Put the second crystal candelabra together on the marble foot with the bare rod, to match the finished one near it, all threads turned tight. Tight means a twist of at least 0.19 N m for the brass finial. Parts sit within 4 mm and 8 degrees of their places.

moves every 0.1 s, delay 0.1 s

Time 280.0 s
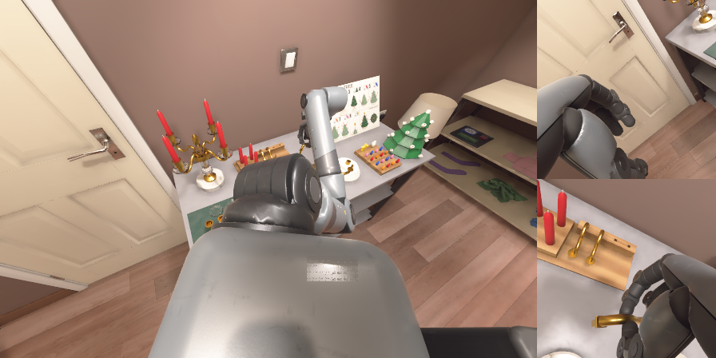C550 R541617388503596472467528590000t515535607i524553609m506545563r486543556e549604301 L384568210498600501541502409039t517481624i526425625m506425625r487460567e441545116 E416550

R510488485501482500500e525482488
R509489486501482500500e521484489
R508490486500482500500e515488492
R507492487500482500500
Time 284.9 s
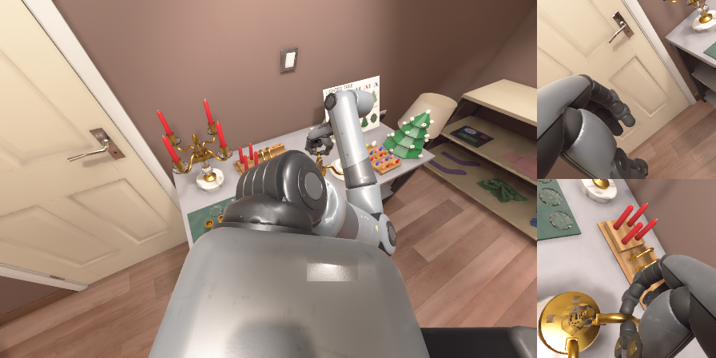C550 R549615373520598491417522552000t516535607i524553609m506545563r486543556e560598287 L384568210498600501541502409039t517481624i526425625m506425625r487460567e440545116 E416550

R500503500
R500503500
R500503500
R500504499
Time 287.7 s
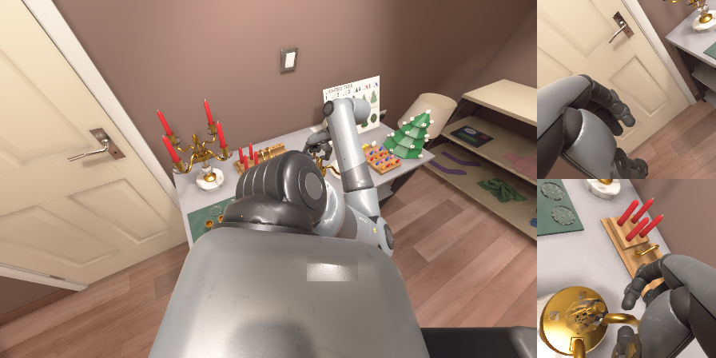C550 R549620373520598491417522552009t517528608i525563609m506545569r487540563e559599285 L384568210498600501541502409039t517481624i526425625m506425625r487460567e440545116 E416550

Rt500503500m500499505r500500503
R500500500500502500500
R503500500500509500500t500501500
R507500499500514500500m500500501
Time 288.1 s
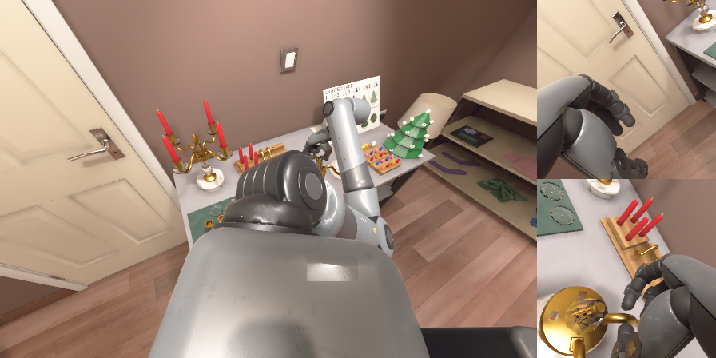C550 R550620373519598490419521554005t517531608i525562609m506544574r487540566e558600285 L384568210498600501541502409039t517481624i526425625m506425625r487460567e440545116 E416550

R508500498500517500500
R508499497500518500500
R508500497500518500500
R508500497500518500500
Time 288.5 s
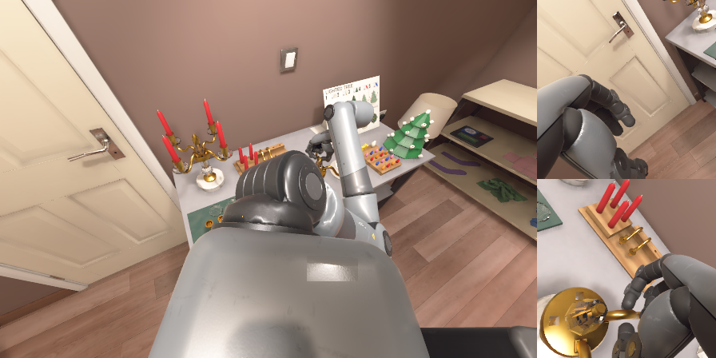C550 R553620372516598486435521573005t517531608i525562609m506544575r487540566e557601281 L384568210498600501541502409039t517481624i526425625m506425625r487460567e440545116 E416550

R508500496500518500500
R507500496500518499500
R507500495500518499500
R506500495500517500500
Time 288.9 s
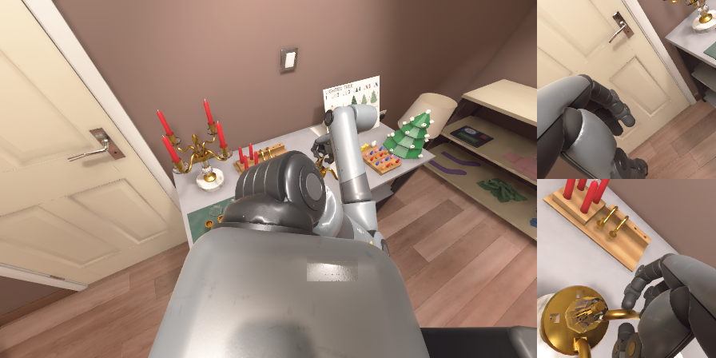C550 R556620371512598482458521588005t517531608i525562609m506544575r487540566e554603277 L384568210498600501541502409039t517481624i526425625m506425625r487460567e440545116 E416550

R506500494499517500500i500499500e491508495
R506500494499518500500e485512499
R506501494500518500500e480515501
R504501493500517500500e478516502
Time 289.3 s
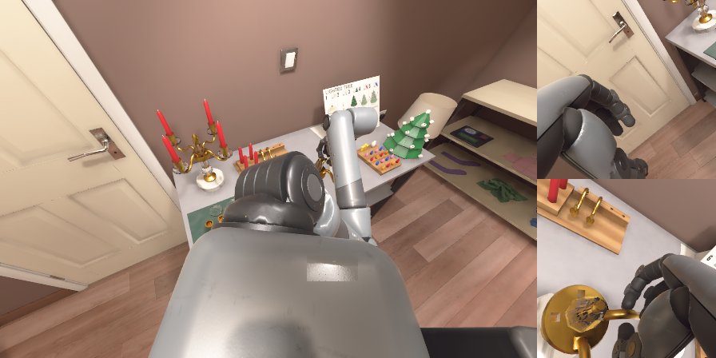C550 R558620368506598479483521596005t517531608i525562609m506544575r487540566e548608276 L384568210498600501541502409039t517481624i526425625m506425625r487460567e440545116 E416550

R504500492500518500500e478515504
R504500493499518499500e478514505
R503500493499517499500e477512506
R502500492500517500500e477512506
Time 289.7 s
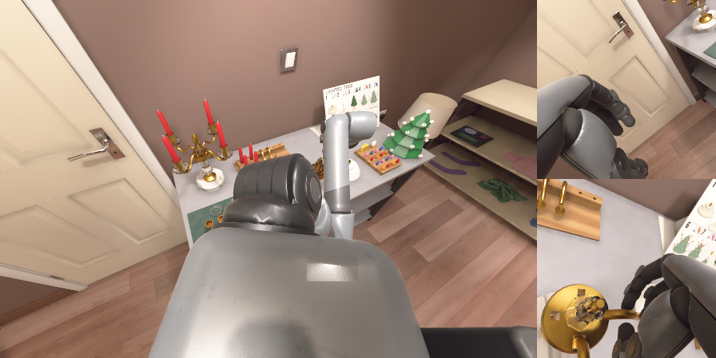C550 R560620365501598479509521597005t517531608i525561609m506544575r487540566e538614278 L384568210498600501541502409039t517481624i526425625m506425625r487460567e440544116 E416550

R502501492500518500500e476512507
R502501492499518500500e476510509
R501500492499518499500e476508509
R501500492499518499500e476508509
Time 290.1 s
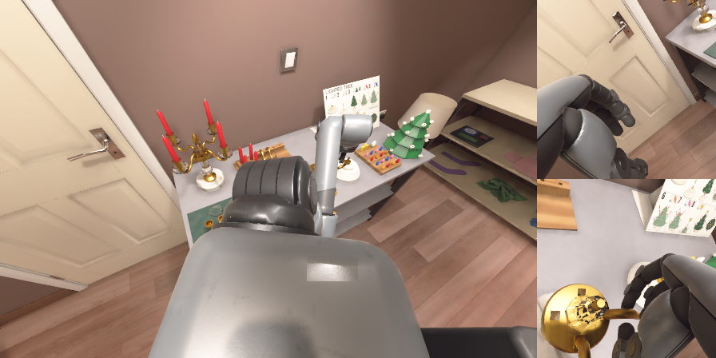C550 R561620361494598479535521591005t517531608i525561609m506544575r487540566e528619281 L384568210498600501541502409039t517481624i526425625m506425625r487460567e441545116 E416550

R500500492499517500500e476507510
R499500492500517500500e475506511
R499500492500516499500e477505510
R499500494499513499500e485503506
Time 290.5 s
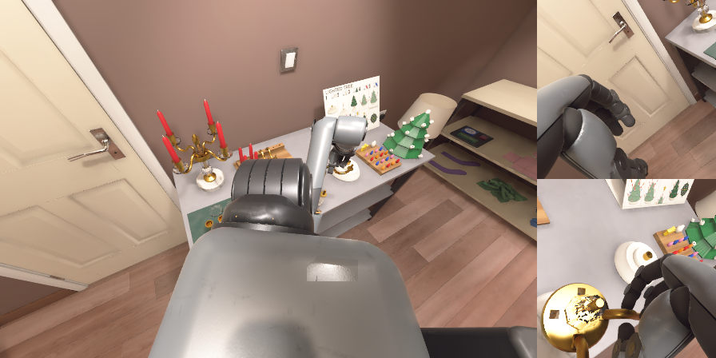C550 R560620358489598482558521579005t517531608i525561609m506544575r487540566e517622285 L384568210498600501541502409039t517481624i526425625m506425625r487460567e440545116 E416550

R500500496499508500500
R500500499i500500501
hold
hold
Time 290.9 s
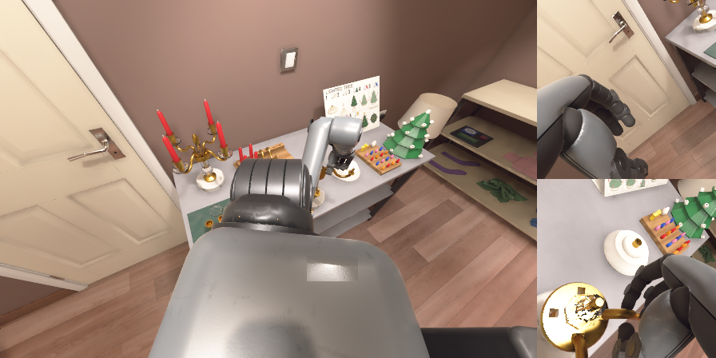C550 R560620357487598482566521572005t517531608i525562609m506544575r487540566e515622286 L384568210498600501541502409039t517481624i526425625m506425625r487460567e440545116 E416550

hold
Ri500500499e495500503
Re479501516
Re464500529
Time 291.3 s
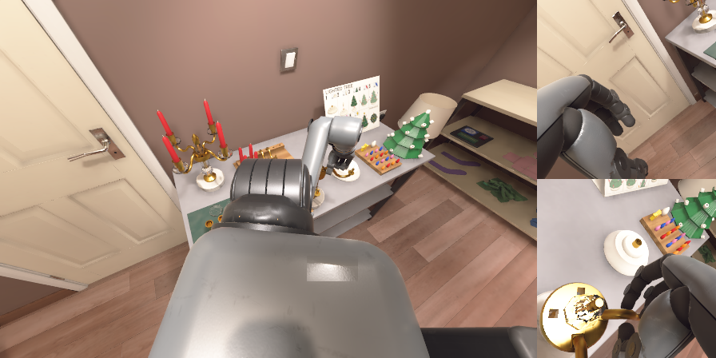C550 R560620357488598482566521572005t517531608i525562609m506544575r487540566e511622289 L384568210498600501541502409039t517481624i526425625m506425625r487460567e440545116 E416550

Re458496535
Re458491536
R499500500e459487537
Re461482538
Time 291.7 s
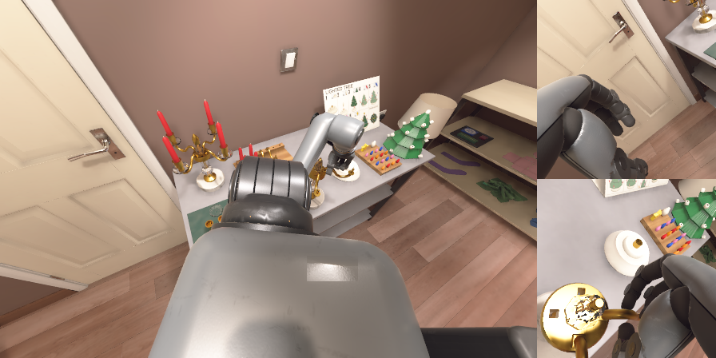C550 R560620357487598483566521572005t517531608i525562609m506544575r487540566e494619305 L384568210498600501541502409039t517481624i526425625m506425625r487460567e441545116 E416550

R500500500499499499500e463477538
Re465472537
R499500501e467467536
Re470462535
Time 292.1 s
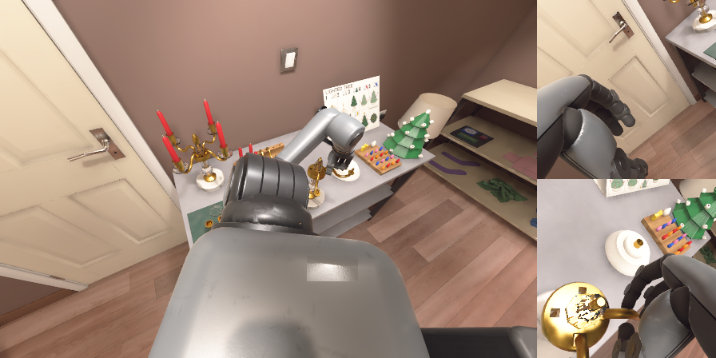C550 R560620357487598482565522573005t517531608i525562609m506544575r487540566e479607321 L384568210498600501541502409039t517481624i526425625m506425625r487460567e441545116 E416550

Re473458534
Re477454532
R500500500e485463523
Re493482510
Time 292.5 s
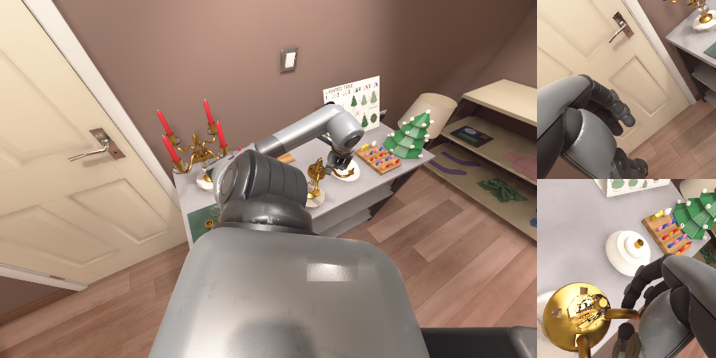C550 R560620357487598482565522573005t517531608i525562609m506544575r487540566e469589334 L384568210498600501541502409039t517481624i526425625m506425625r487460567e441545116 E416550

hold
hold
R500492501t500497500i500503500
R500483501
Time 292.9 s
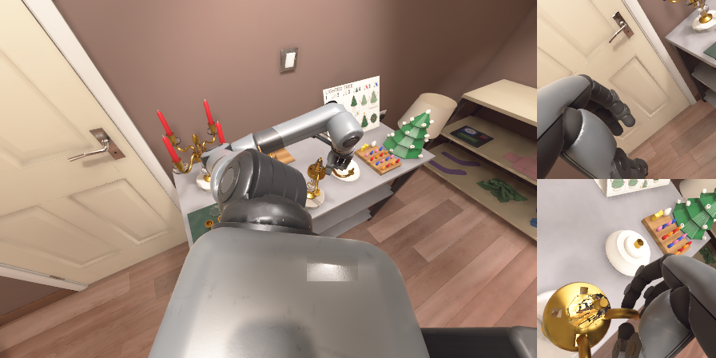C550 R560620357488598482565522572005t517531608i525562609m506544575r487540566e469587335 L384568210498600501541502409039t517481624i526425625m506425625r487460567e440545116 E416550

R501479501500501500500t500497500
R502477503501504501500
R503477510501508502500
R502478520501512503500
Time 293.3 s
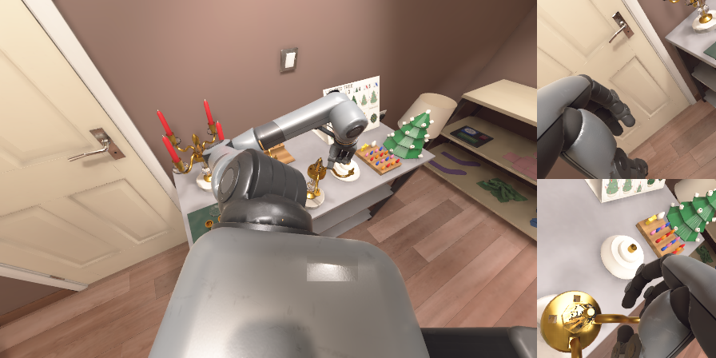C550 R561611358486598483568521570010t517528608i526565609m506544575r487540566e471584338 L384568210498600501541502409039t517481624i526425625m506425625r487460567e440545116 E416550

R497486530501514503500
R490496536501515503500
R481507539501515503500
R474513540502514503500
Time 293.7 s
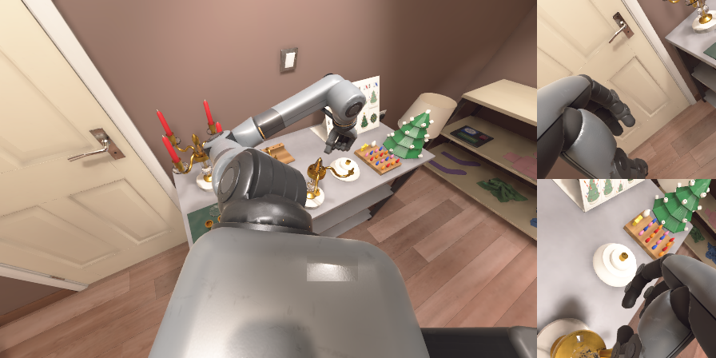C550 R558606371479597488581524554010t517528608i526565609m506544575r487540566e469581339 L384568210498600501541502409039t517481624i526425625m506425625r487460567e440545116 E416550

R470518538502513503500
R468521536502511502500
R467524533502510501500
R467524532502510502500
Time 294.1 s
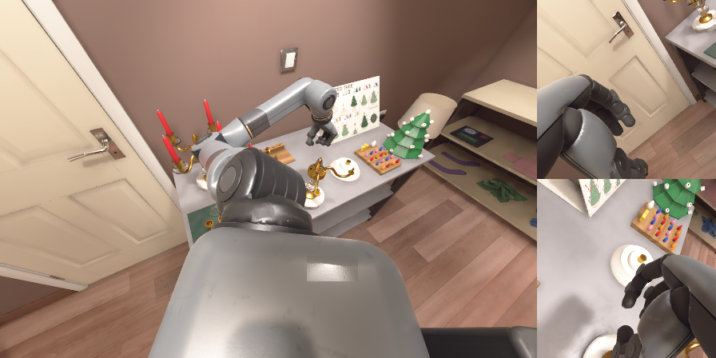C550 R545614388474596495588526539010t517528608i526565609m506544575r487540566e462581335 L384568210498600501541502409039t517481624i526425625m506425625r487460567e441545116 E416550

R466524531502509502500
R466525530502509501500
R466526530502509501500
R466526529502508501500
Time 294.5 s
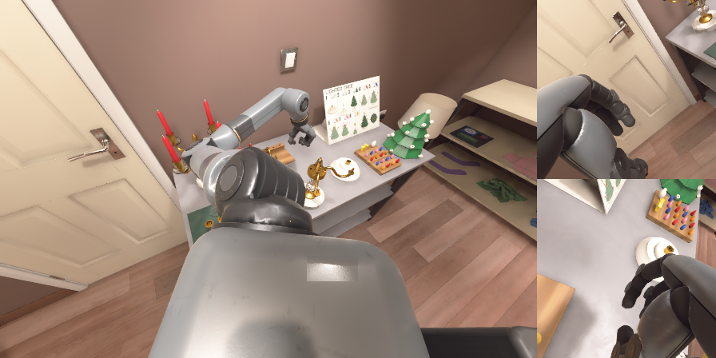C550 R530625402471596501592527527010t517528608i526565609m506544575r487540566e458582331 L384568210498600501541502409039t517481624i526425625m506425625r487460567e440545116 E416550

R466527528502508501500
R466527528502508502500
R468527527502509502500
R472526525502509501500
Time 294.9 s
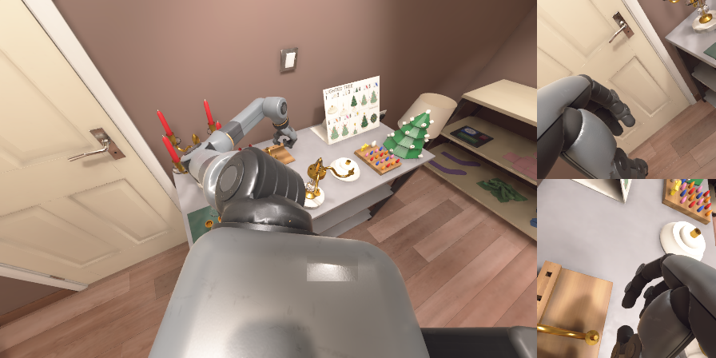C550 R515637415470595507594529516010t517528608i526565609m506544575r487540566e460584331 L384568210498600501541502409039t517481624i526425625m506425625r487460567e441545116 E416550

R479522519502507501500
R487516512502505501500
R492510506
hold
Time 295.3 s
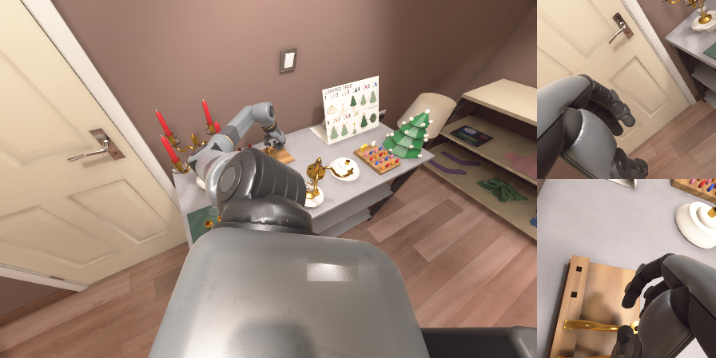C550 R507645423470594512595530508010t517528608i526565609m506544575r487540566e461586333 L383567210498600502541502409039t517481624i526425625m506425625r487460567e440545116 E416550

R496502500 L497501501
hold
hold
R497506504
